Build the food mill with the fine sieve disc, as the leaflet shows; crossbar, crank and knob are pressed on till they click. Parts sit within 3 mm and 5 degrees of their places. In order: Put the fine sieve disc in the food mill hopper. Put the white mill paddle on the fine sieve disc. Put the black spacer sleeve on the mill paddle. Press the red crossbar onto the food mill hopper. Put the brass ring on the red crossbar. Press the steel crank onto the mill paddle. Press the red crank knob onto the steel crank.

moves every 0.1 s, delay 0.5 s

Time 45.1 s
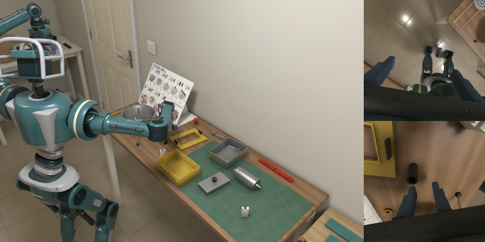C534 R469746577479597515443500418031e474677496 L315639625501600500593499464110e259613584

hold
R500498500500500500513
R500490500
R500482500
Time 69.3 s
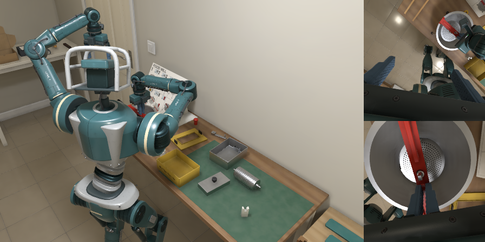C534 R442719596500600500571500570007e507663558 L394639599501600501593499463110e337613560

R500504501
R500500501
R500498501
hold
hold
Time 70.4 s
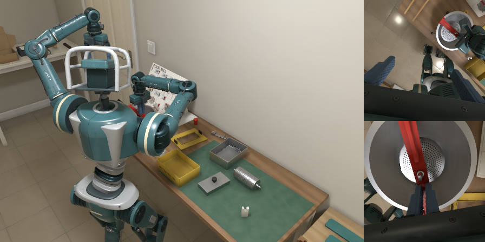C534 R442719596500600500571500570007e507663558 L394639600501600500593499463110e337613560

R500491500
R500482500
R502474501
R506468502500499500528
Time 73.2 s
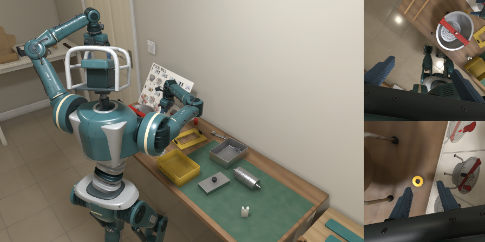C534 R470741629477597511542500591048e515684555 L394639600501600500593499463110e337613560

R494523495e499509499
R498524499
R500520500
R501513500
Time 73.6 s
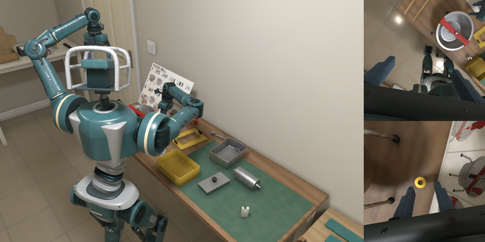C534 R468746626477597511542500591038e516686554 L394639600501600500593499463110e337613560

R500507500
hold
R500500500
hold
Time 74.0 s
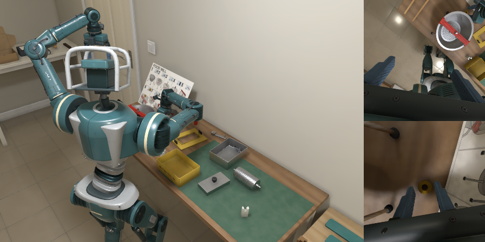C534 R466754625477597511542500591038e515689554 L394639600501600500593499463110e337613560

R500500500500500500462
R500500500
hold
hold
R500498500
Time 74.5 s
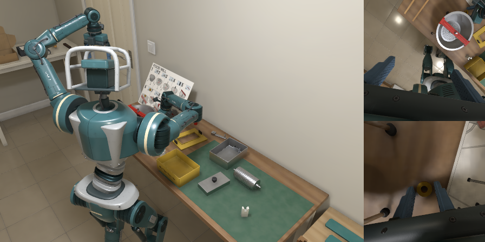C534 R466757625477597511542500591038e514691554 L394639600501600500593499463110e337613560

R500490500
R500478500
R500464500
R500453500
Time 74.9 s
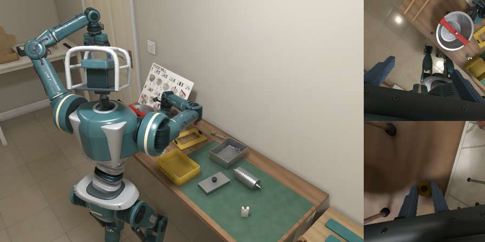C534 R466757625477597511542500591026e514691554 L394639600501600500593499463110e337613560

R500448500
R500446500
R500447499
R499446499
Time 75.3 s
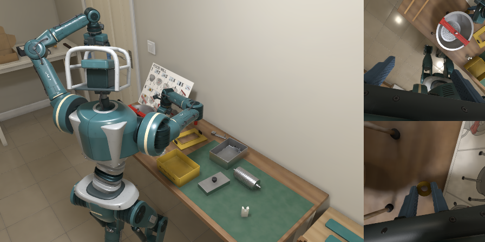C534 R466751625477597511542500591026e515689554 L394639600501600500593499463110e337613560

R495449496500501500500
R489453492500502500500
R478463483500504500500
R468475475500506500500
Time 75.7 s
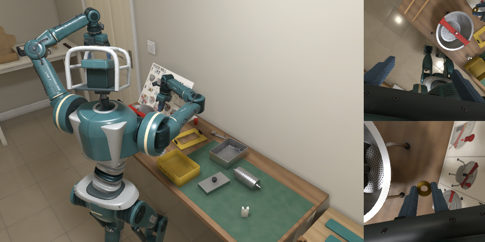C534 R466724625477597511542500591026e517675554 L394639600501600500593499463110e337613560

R462487470500507500500
R459497467500507501500
R460507468499507501500
R463512471499506500500
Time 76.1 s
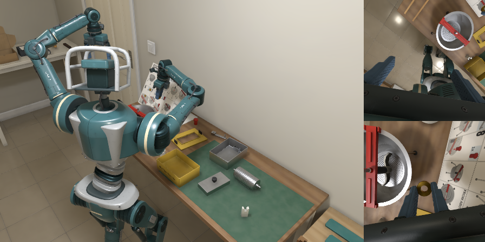C534 R461704621477597512545500589026e516665553 L394639600501600500593499463110e337613560

R474514479
R485513488
R494509495500500501500
hold
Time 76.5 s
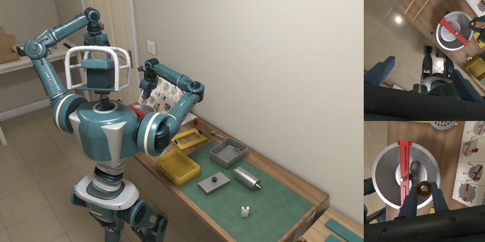C534 R446701609478596514553499585026e515661553 L394639600501600500593499463110e337613560

R500501500
R500500500
R500501500
R501506501e501499499
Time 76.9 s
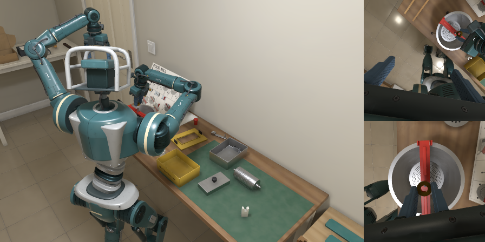C534 R436707601479597515556500583026e512662555 L394639600501600500593499463110e337613560

R502512502
R502513501
R501512500
R500512500
R500514500
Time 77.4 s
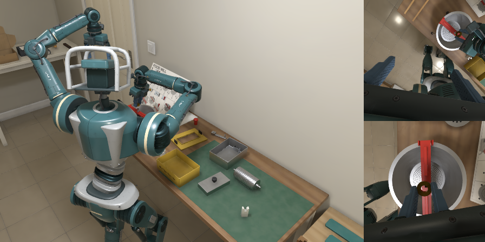C534 R436708601478596515556500583026e512663555 L394639600501600500593499463110e337613560

R500513500
R500510500
R500505500
R500502500
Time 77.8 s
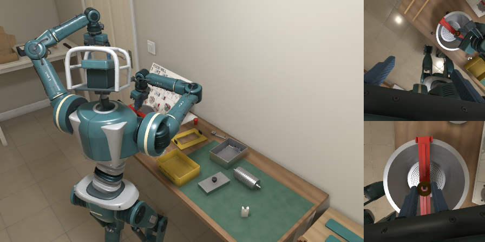C534 R437713602478597515556500583026e513665555 L394639600501600500593499463110e337613560

hold
hold
R500501500500500500515 L495505497e490506503
L488511492e480512505
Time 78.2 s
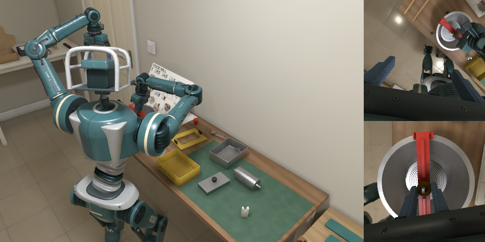C534 R437718602478597515556500583026e513667555 L394639600501600500593499463110e337613560

L479518486e472517500
R500499500 L473523482e467519492
R500490500 L471525480500500501500e467520487
R500478500 L472525481e470522489
R500468500 L479519486
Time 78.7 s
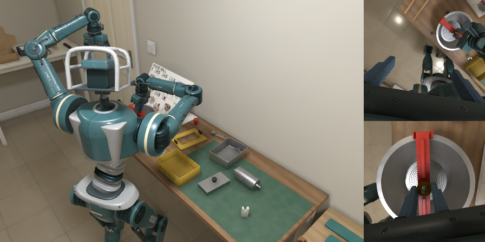C534 R437718602478596515556500583030e513667555 L393640599501600501593500463110e335614561

R501464500 L486512491499500500500
R508470500 L494506495
R518481499
R534493500499500499500 L501500500
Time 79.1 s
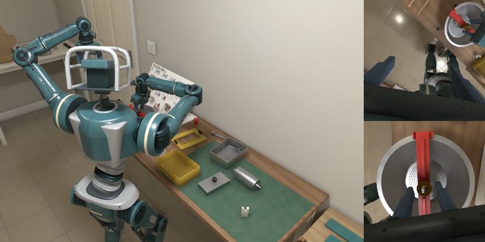C534 R437717602478596515556500583041e513666555 L383649592500600501593500463110e322623558

R547501500
R553507499498501498500
R554510499498501497500
R553513499497501496500
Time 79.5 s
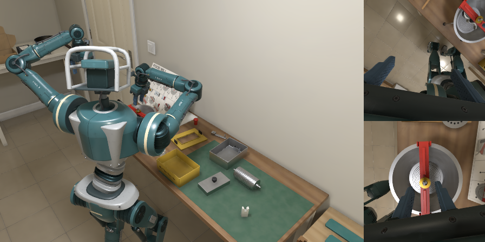C534 R438703602478596515556500583041e513660554 L376655587500600500593500463110e314629556

R554514499497501496500
R554515499497501496500
R553516499497501496500 L500500500
R553516499497501496500
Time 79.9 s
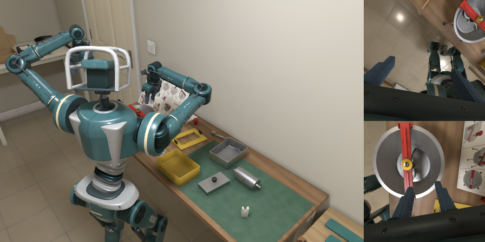C534 R460703601481597513557500582041e528662544 L376655587500600500593500463110e314629556

R553517499497501496500e513504483
R552518500497501496500
R553518500498501496500
R552520499498501495500
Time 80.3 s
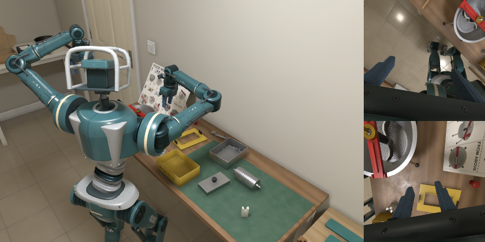C534 R483709601486599509558500581041e537667535 L376655587500600500593500463110e314629556

R552521499497501495500
R550522499497501496500
R550523499498501497500
R548526499499501498500
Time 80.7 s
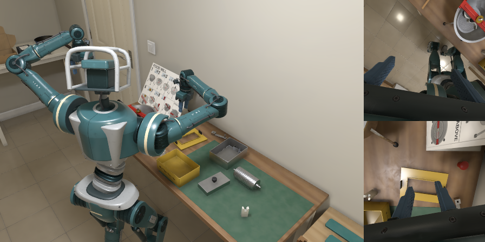C534 R504716600491599506559501581041e541668530 L376655587500600500593500463110e314629556

R542526500500501498500
R529523500
R516518500500500499500
R506509500
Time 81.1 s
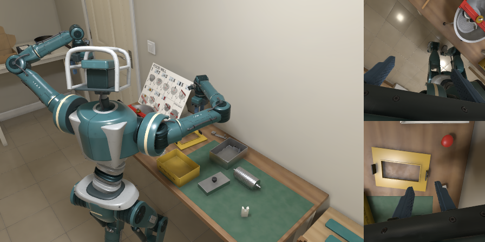C534 R529727600498600501560501580041e544674525 L376655587500600500593500463110e314629556

R501503500
hold
hold
R501507500500498500490
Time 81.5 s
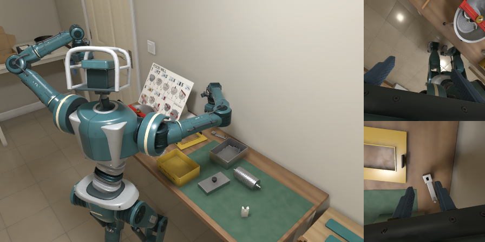C534 R545737599500600500561500579041e545678524 L376655587500600500593500463110e314629556

R502515499500496500500
R502523499500495500500
R502527499500495500500
R501527499500497500500
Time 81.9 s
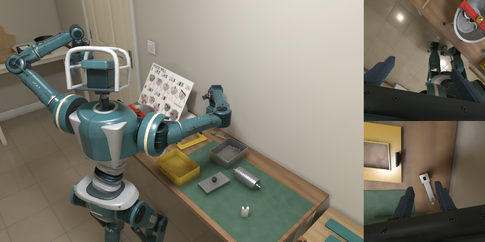C534 R546739599500600500561500579041e545678524 L376655587500600500593500463110e314629556

R500524500
R499519500
R500512500
R500506500
